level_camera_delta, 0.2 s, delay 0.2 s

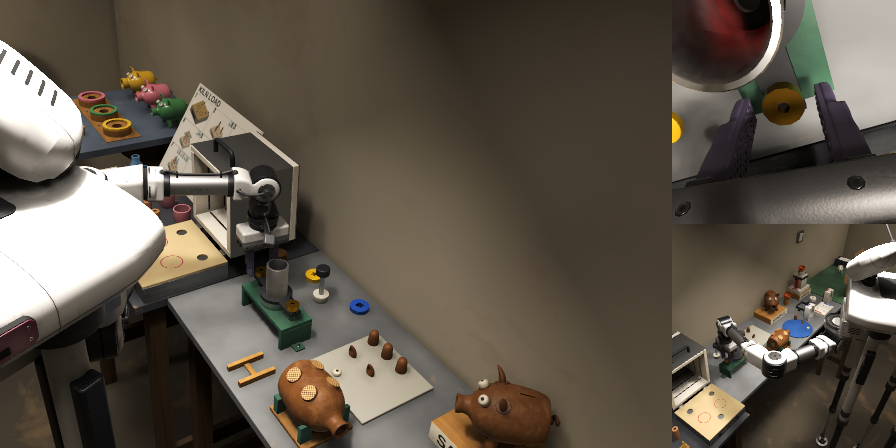R -98 903 1222, 0 100 0, -88 0 -47, 44. Base. Camera 1012, 4 53 85, 100 -8 0

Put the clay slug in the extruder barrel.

R500480500500441500500 B500500500
